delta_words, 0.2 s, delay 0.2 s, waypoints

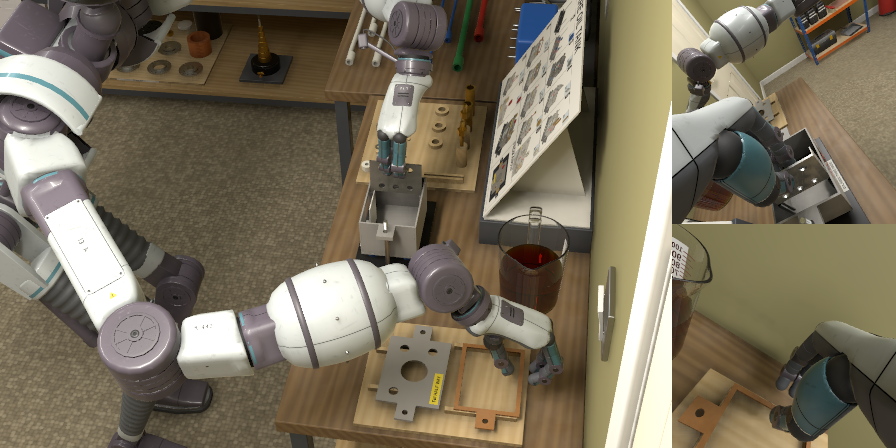R 200 1330 1018, 5 100 -1, 98 -5 -20, 22, tips 22 37 153, 29 79 155, 6 79 155. L 17 1230 1415, -4 100 -4, 19 5 98, 0, tips 21 -49 152, 34 -66 154, 8 -67 154. Base. Camera 2238, -5 70 72, 100 7 0

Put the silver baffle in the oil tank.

R near 1 open 1t500500500i500500500m500500500 L down 21 open 1t502481493i498510496m499509496 B500500500
